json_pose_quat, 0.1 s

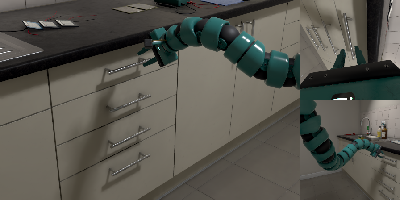R 749 -459 82, 58 -59 -57, 43 -37 82, 30. Camera 740 794 507, -1 -91 -42, -100 0 1
{"arm": {"position": [0.749, -0.459, 0.082], "rotation": [0.434, 0.811, 0.355, 0.167], "gripper": 0.030}}

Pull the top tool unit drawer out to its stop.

{"arm": {"position": [0.759, -0.470, 0.078], "rotation": [0.427, 0.821, 0.337, 0.174]}}
